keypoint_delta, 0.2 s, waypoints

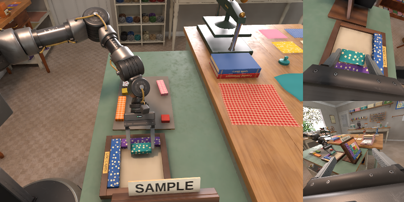R -303 388 -110, 86 7 51, 51 -12 -85, 110. L -38 612 409, 5 71 -70, -100 0 -7, 74. Base. Camera 681, 0 69 73, 100 0 0

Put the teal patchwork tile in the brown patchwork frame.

R500500500 L499506499512500499492500499 B500500500
